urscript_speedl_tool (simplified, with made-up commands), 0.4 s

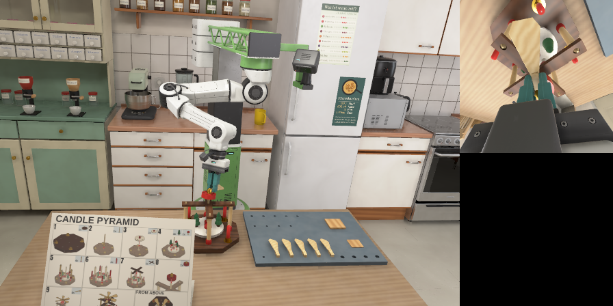R -30 633 1244, -9 97 -21, 92 0 -40, 11. Base. Camera 834, 2 36 93, 100 -6 0

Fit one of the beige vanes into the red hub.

speedl(in_tool([-0.011, -0.001, -0.021, 0.00, 0.51, 0.00]), a=5)
rq_move(255)
set_base([0.000, 0.000, 0.000])
